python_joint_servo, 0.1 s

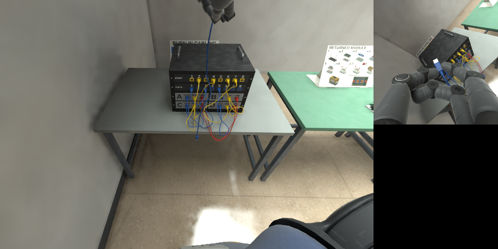R joints 160 31 -125 134 -78 -6 -20, 682 -238 1460, 78 -30 -56, -63 -47 -62, 0, tips 0 -5 169, 15 21 178, -15 -25 119. Torso joints 754. Base. Head -14 46. Camera 132 -24 1571, 67 -16 -72, -24 -97 0
arm.servo_j([2.798, 0.533, -2.189, 2.346, -1.368, -0.100, -0.347])
arm.gripper.move(0.000)
arm.move_thumb(0.000, -0.005, 0.169)
arm.move_index(0.015, 0.021, 0.178)
arm.move_middle(-0.015, -0.025, 0.119)
torso.move(0.754)
base.move(0.000, 0.000, 0.000)
head.move(-0.239, 0.806)

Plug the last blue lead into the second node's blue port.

arm.servo_j([2.797, 0.531, -2.189, 2.346, -1.368, -0.100, -0.345])
arm.move_thumb(0.000, 0.010, 0.159)
arm.move_index(0.015, -0.001, 0.170)
head.move(-0.238, 0.806)
